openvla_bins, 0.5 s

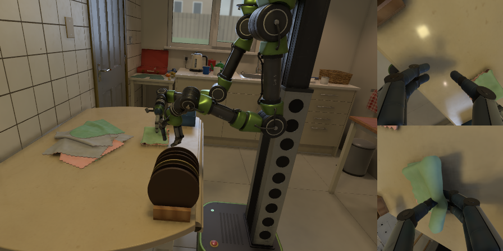R -180 29 1334, -8 99 -13, 0 13 99, 0, tips 0 -10 145, 12 7 147, -12 7 146. L -85 67 1031, -16 88 44, -76 -40 51, 40, tips 0 29 146, 12 -28 146, -12 -28 146. Base. Camera 1342, 6 -93 -36

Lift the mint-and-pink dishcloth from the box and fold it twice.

127 134 141 120 127 128 0 128 128 128 128 128 128 128 128 128 128 128 128 128 128 128 80 128 128 128 128 128 128 128 128 128 128 128 128
